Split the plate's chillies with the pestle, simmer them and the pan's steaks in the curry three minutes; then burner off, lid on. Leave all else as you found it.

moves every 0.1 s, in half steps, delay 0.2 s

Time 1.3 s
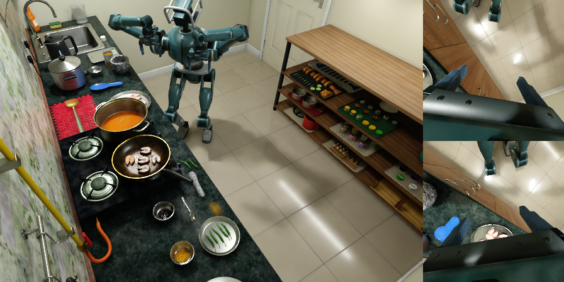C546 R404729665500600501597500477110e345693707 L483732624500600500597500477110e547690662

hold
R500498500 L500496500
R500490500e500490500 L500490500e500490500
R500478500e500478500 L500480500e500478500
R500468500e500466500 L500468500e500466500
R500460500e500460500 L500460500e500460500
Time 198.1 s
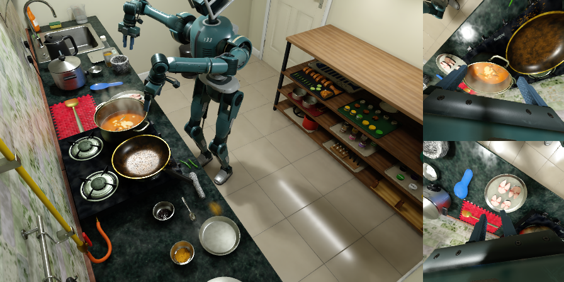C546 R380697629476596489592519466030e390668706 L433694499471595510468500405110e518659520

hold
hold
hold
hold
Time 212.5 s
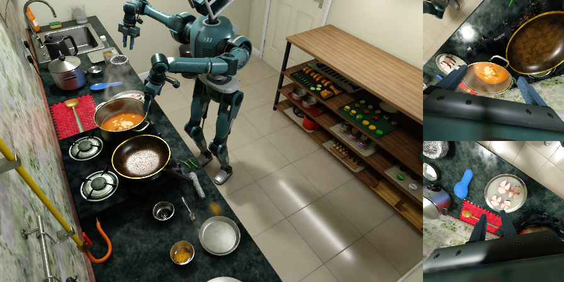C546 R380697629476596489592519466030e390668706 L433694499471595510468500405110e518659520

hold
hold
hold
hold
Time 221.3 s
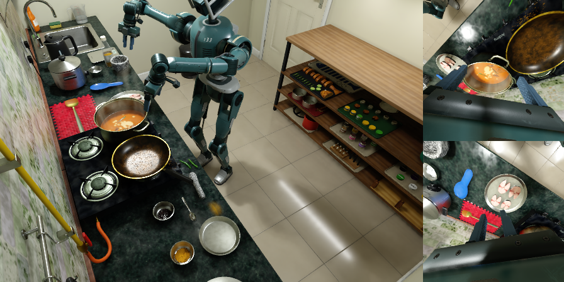C546 R380697629476596489592519466030e390668706 L433694499471595510468500405110e518659520

hold
hold
hold
hold
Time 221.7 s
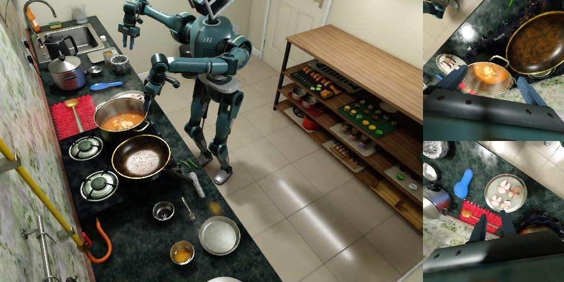C546 R380697629476596489592519466030e390668706 L433694499471595510468500405110e518659520

hold
hold
hold
hold
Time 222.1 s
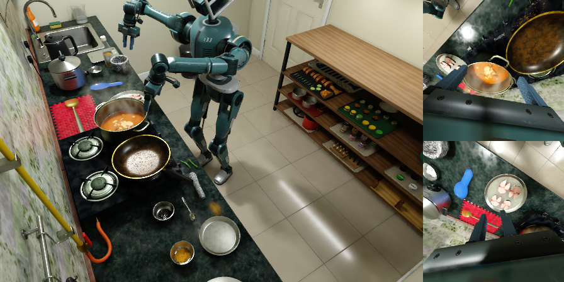C546 R380697629476596489592519466030e390668706 L433694499471595510468500405110e518659520

hold
hold
hold
hold
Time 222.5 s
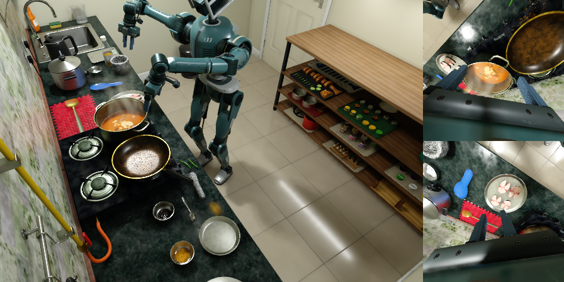C546 R380697629476596489592519466030e390668706 L433694499471595510468500405110e518659520

hold
hold
hold
hold
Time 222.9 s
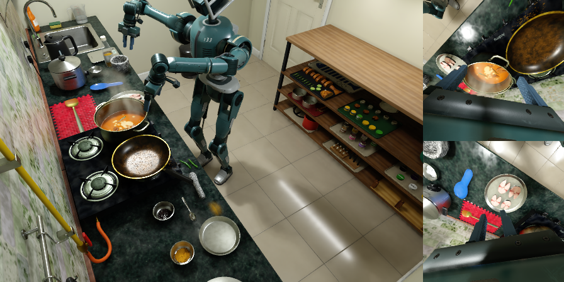C546 R380697629476596489592519466030e390668706 L433694499471595510468500405110e518659520

hold
hold
hold
hold
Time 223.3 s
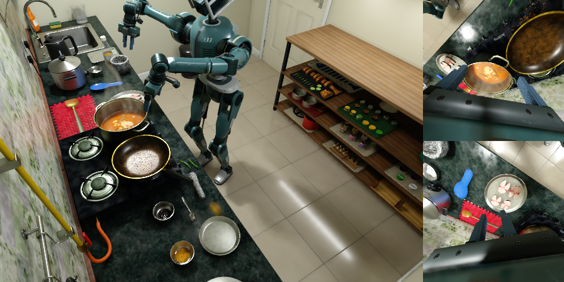C546 R380697629476596489592519466030e390668706 L433694499471595510468500405110e518659520

hold
hold
hold
hold
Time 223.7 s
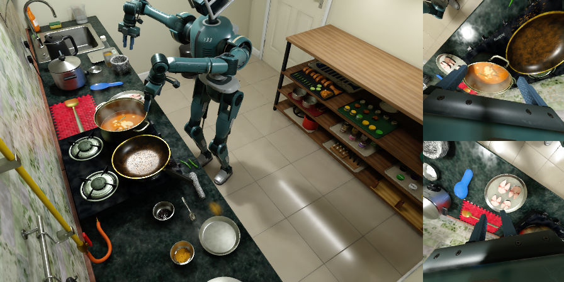C546 R380697629476596489592519466030e390668706 L433694499471595510468500405110e518659520

hold
hold
hold
hold
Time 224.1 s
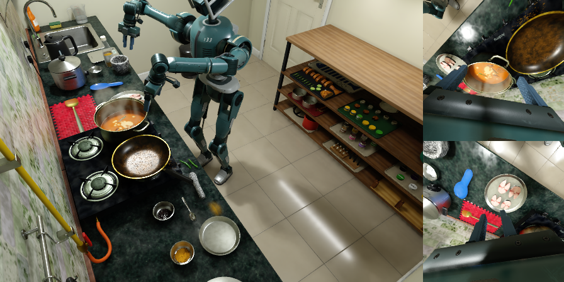C546 R380697629476596489592519466030e390668706 L433694499471595510468500405110e518659520

hold
hold
hold
hold
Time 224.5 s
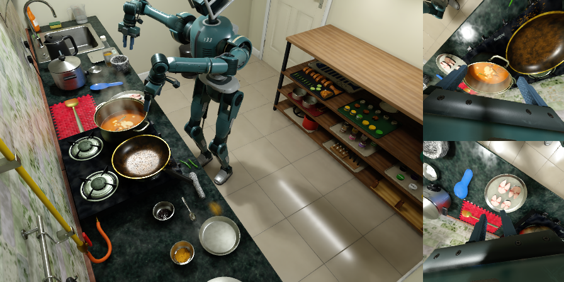C546 R380697629476596489592519466030e390668706 L433694499471595510468500405110e518659520

hold
hold
hold
hold
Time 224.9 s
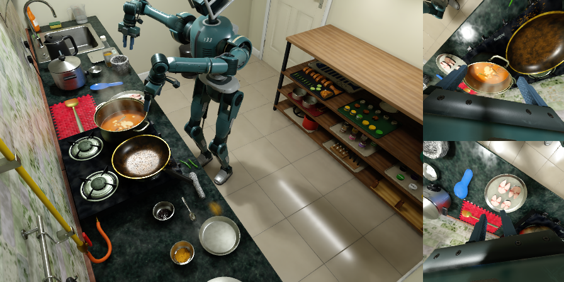C546 R380697629476596489592519466030e390668706 L433694499471595510468500405110e518659520

hold
hold
hold
hold
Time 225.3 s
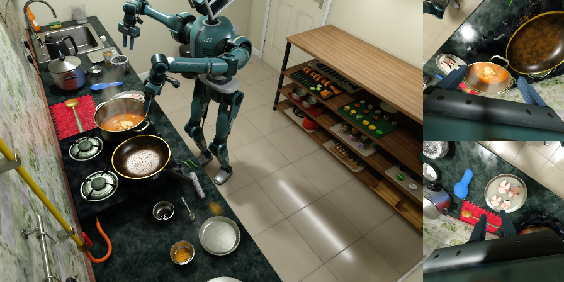C546 R380697629476596489592519466030e390668706 L433694499471595510468500405110e518659520

hold
hold
hold
hold
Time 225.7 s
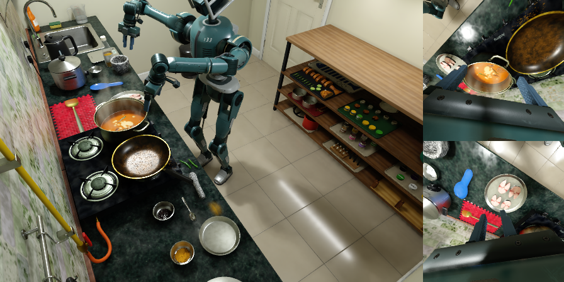C546 R380697629476596489592519466030e390668706 L433694499471595510468500405110e518659520

hold
hold
hold
hold
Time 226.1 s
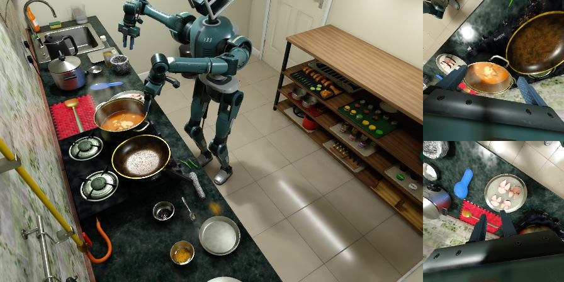C546 R380697629476596489592519466030e390668706 L433694499471595510468500405110e518659520

hold
hold
hold
hold
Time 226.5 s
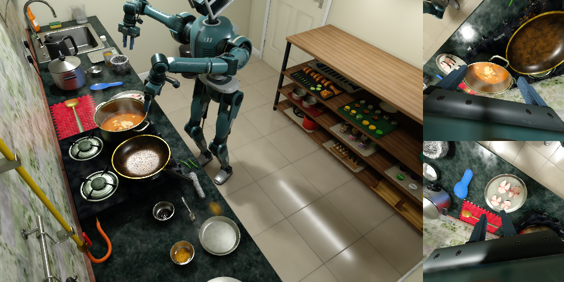C546 R380697629476596489592519466030e390668706 L433694499471595510468500405110e518659520

hold
hold
hold
hold
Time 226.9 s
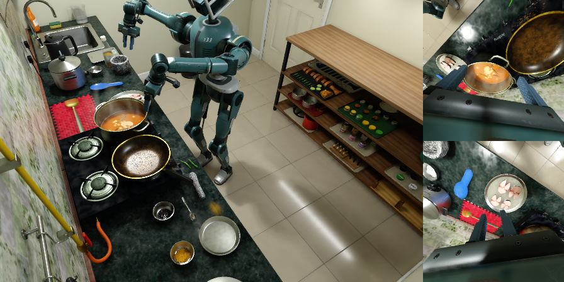C546 R380697629476596489592519466030e390668706 L433694499471595510468500405110e518659520

hold
hold
hold
hold
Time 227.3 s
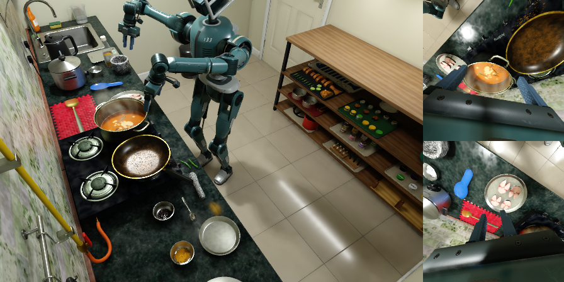C546 R380697629476596489592519466030e390668706 L433694499471595510468500405110e518659520

hold
hold
hold
hold
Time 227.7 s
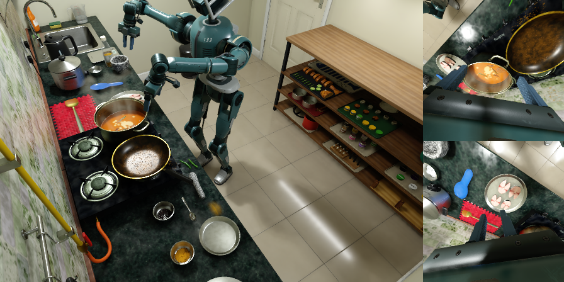C546 R380697629476596489592519466030e390668706 L433694499471595510468500405110e518659520

hold
hold
hold
hold
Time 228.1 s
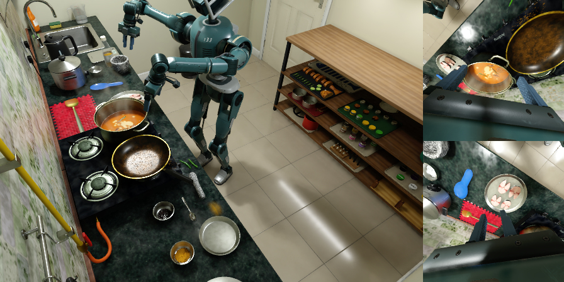C546 R380697629476596489592519466030e390668706 L433694499471595510468500405110e518659520

hold
hold
hold
hold
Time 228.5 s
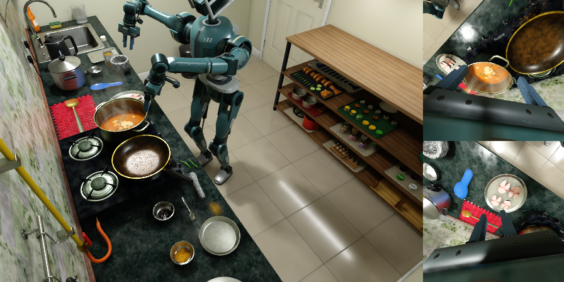C546 R380697629476596489592519466030e390668706 L433694499471595510468500405110e518659520

hold
hold
hold
hold
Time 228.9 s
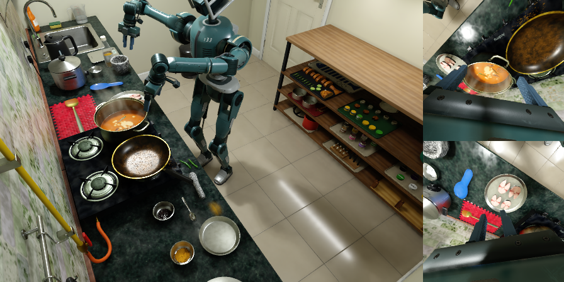C546 R380697629476596489592519466030e390668706 L433694499471595510468500405110e518659520

hold
hold
hold
hold
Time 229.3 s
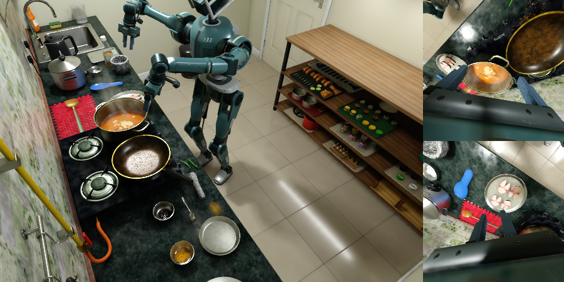C546 R380697629476596489592519466030e390668706 L433694499471595510468500405110e518659520

hold
hold
hold
hold
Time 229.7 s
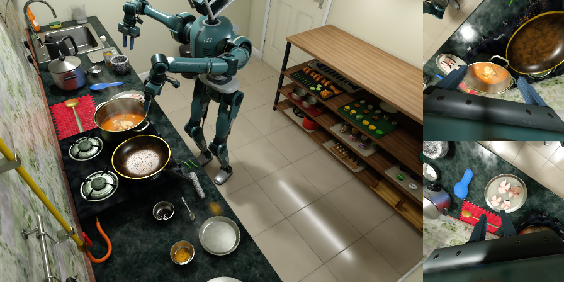C546 R380697629476596489592519466030e390668706 L433694499471595510468500405110e518659520

hold
hold
hold
hold
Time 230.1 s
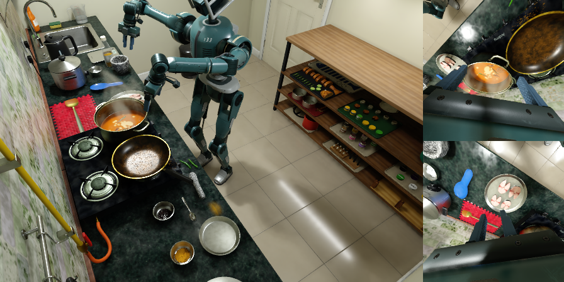C546 R380697629476596489592519466030e390668706 L433694499471595510468500405110e518659520

hold
hold
hold
hold
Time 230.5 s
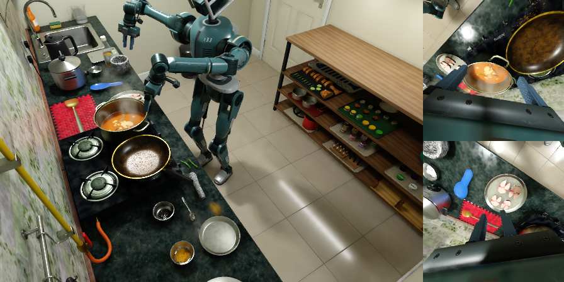C546 R380697629476596489592519466030e390668706 L433694499471595510468500405110e518659520

hold
hold
hold
hold
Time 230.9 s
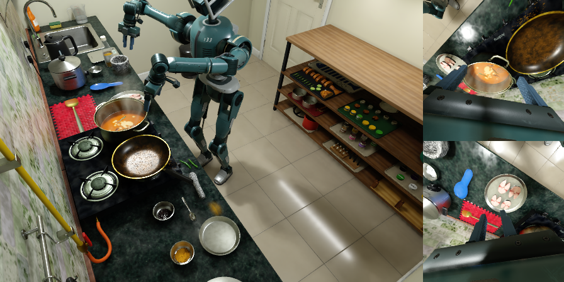C546 R380697629476596489592519466030e390668706 L433694499471595510468500405110e518659520

hold
hold
hold
hold
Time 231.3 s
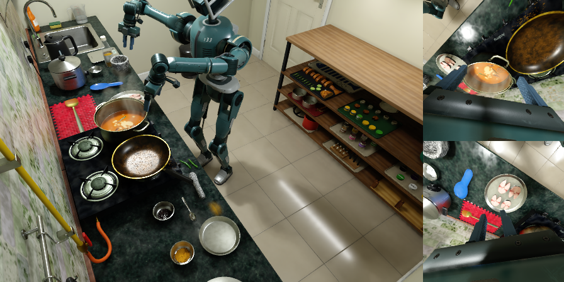C546 R380697629476596489592519466030e390668706 L433694499471595510468500405110e518659520

hold
hold
hold
hold
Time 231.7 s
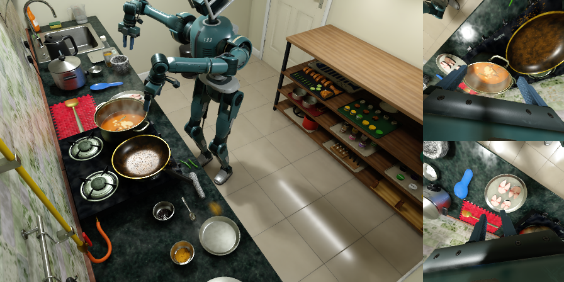C546 R380697629476596489592519466030e390668706 L433694499471595510468500405110e518659520

hold
hold
hold
hold
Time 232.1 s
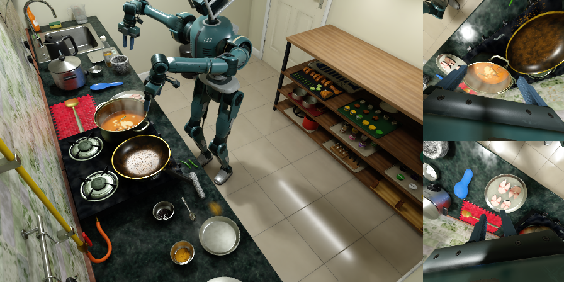C546 R380697629476596489592519466030e390668706 L433694499471595510468500405110e518659520

hold
hold
hold
hold
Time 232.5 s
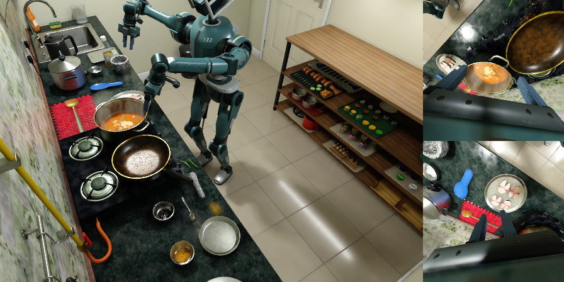C546 R380697629476596489592519466030e390668706 L433694499471595510468500405110e518659520

hold
hold
hold
hold
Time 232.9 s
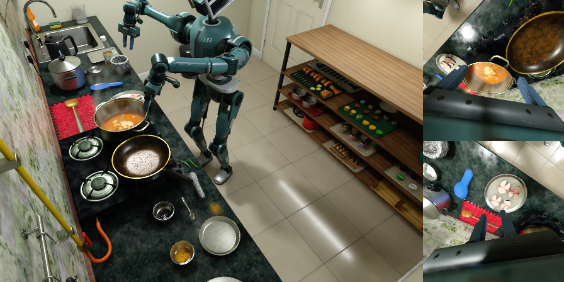C546 R380697629476596489592519466030e390668706 L433694499471595510468500405110e518659520

hold
hold
hold
hold
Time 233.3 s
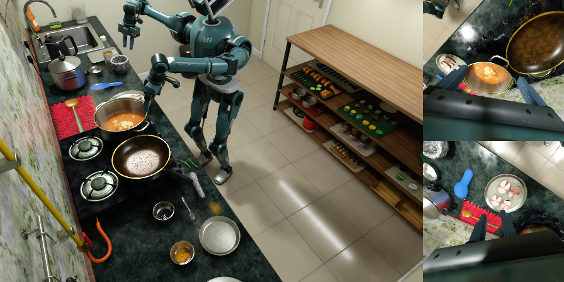C546 R380697629476596489592519466030e390668706 L433694499471595510468500405110e518659520

hold
hold
hold
hold
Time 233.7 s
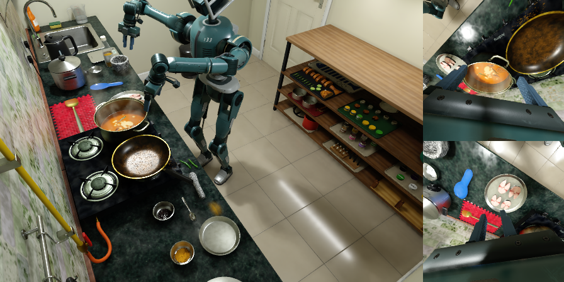C546 R380697629476596489592519466030e390668706 L433694499471595510468500405110e518659520

hold
R508500488496510501500
R517498474490520504500
R527496458482532507500
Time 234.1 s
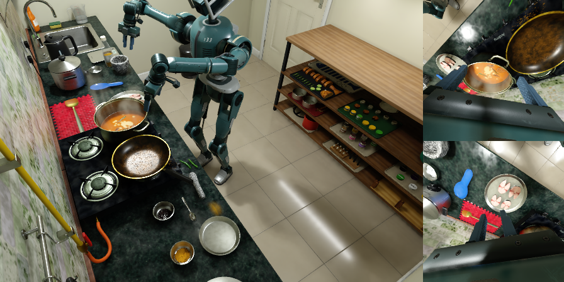C546 R380697629476596489592519465030e390667705 L433694499471595510468500405110e518659520

R534494447478542508500
R538494440474546507500
R539494438471548506500
R539494438468548506500e497458444
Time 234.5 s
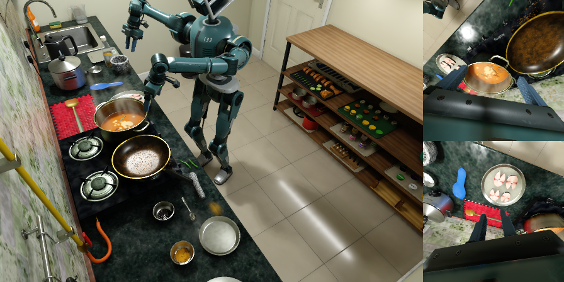C546 R386696619467593483578517440030e388662698 L433694499471595510468500405110e518659520

R540494436466548506500
R541494438464546505500
R541494438463544503500
R540494436462544501500
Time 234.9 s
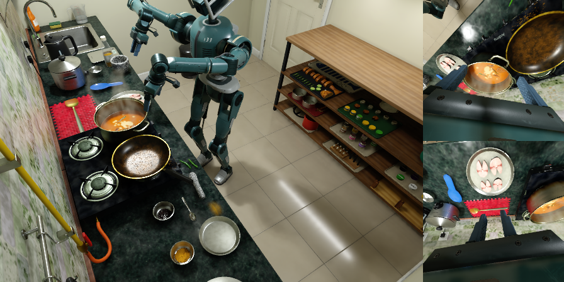C546 R394695605455586476552504415030e387653684 L433694499471595510468500405110e518659520

R541500438460544500500
R540524439460542500500
R538548440459538498500e515490408
R535570443459534498500
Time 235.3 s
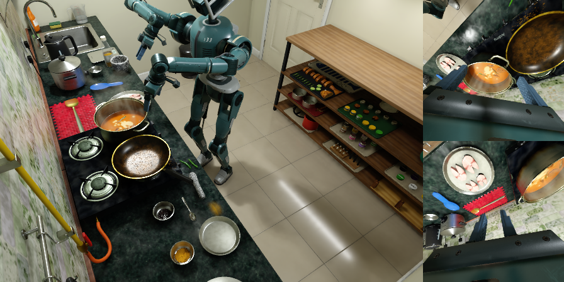C546 R402695592444577470523479405030e389647666 L433694499471595510468500405110e518659520

R534582447462532499500
R533588450463530497500
R532588451463528497500
R532588451462526496500
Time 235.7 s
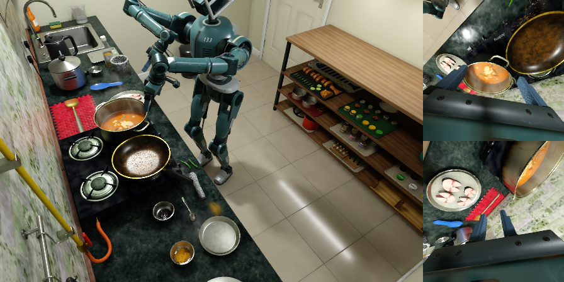C546 R410710580435567464499453412030e392652644 L433694499471595510468500405110e518659520

R532588451462526496500
R535588451462526496500e541576409
R535588451461524497500e554562413
R533588453459522496500e562560422
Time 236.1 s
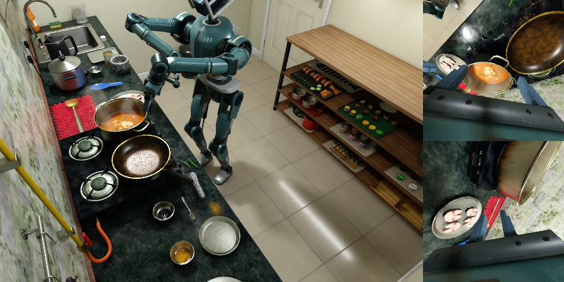C546 R416729569429558461483431430030e398667623 L433694499471595510468500405110e518659520

R533586453459522496500e565560431
R532586451459520493500e564572442
R532582451461518494500
R525570462466514495500
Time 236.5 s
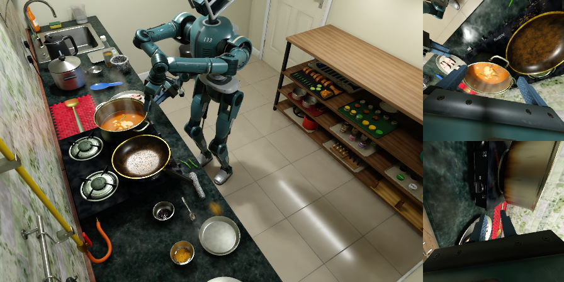C546 R423748558423547457472414457030e412681607 L433694499471595510468500405110e518659520

R519552473475510495500
R510528484486506499500
hold
R500500500
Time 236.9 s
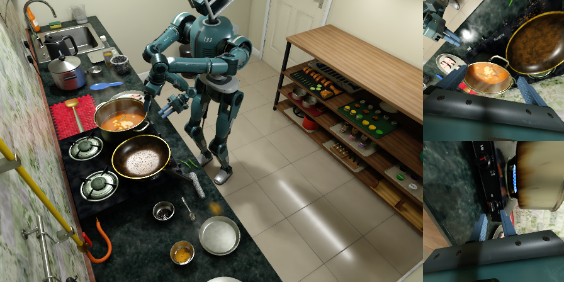C546 R428761551420539455466408480030e420694603 L433694499471595510468500405110e518659520

hold
hold
hold
hold
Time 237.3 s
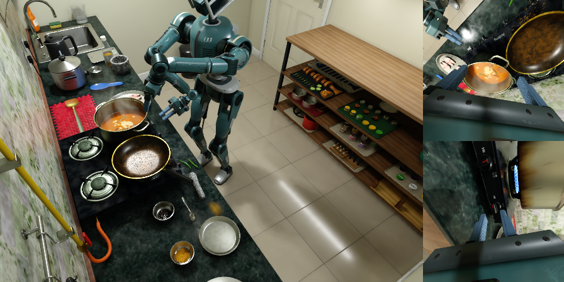C546 R429762551419539455467408481030e420694603 L433694499471595510468500405110e518659520

hold
hold
R481508493499500498500
R461516486
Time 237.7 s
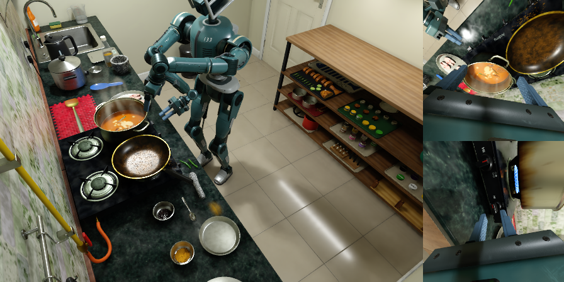C546 R429762551419539455466408481030e420694603 L433694499471595510468500405110e518659520

R452520481
R453520480502500499500
R460518482
R470516484
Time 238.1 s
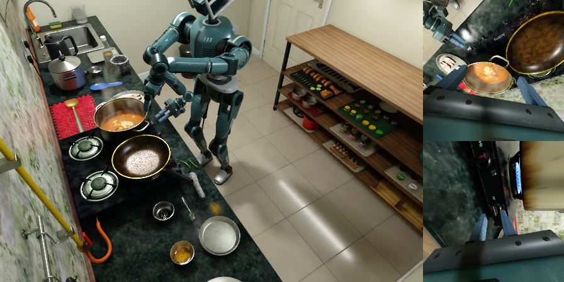C546 R421765548420539455466408481030e417695605 L433694499471595510468500405110e518659520

R484510490
hold
hold
R500498500500498500497
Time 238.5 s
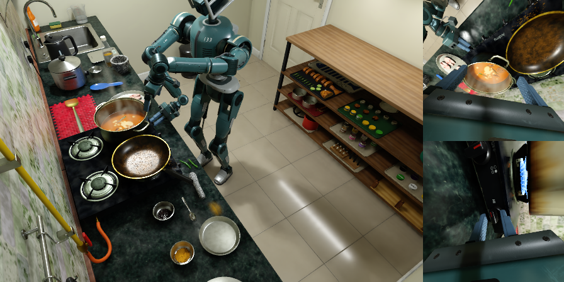C546 R415768545420540455465408481030e416696605 L433694499471595510468500405110e518659520

hold
hold
R500500500500500500497
hold
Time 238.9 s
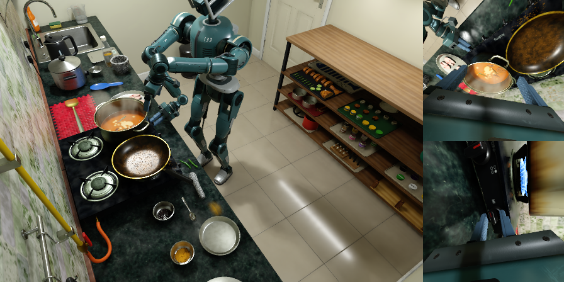C546 R415767545420540455465408480027e416695605 L433694499471595510468500405110e518659520

R500500500500500500497
hold
R500500500500500500497
hold
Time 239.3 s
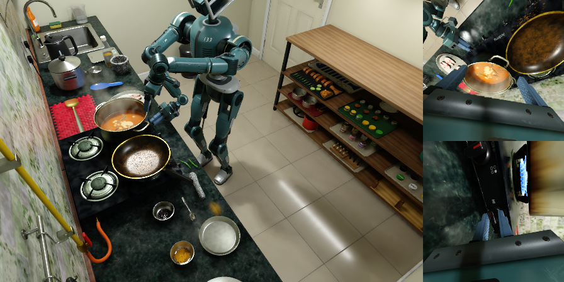C546 R415767545420540455466408480021e416695605 L433694499471595510468500405110e518659520

R500500500500500500497
hold
R500498500498502501497
hold
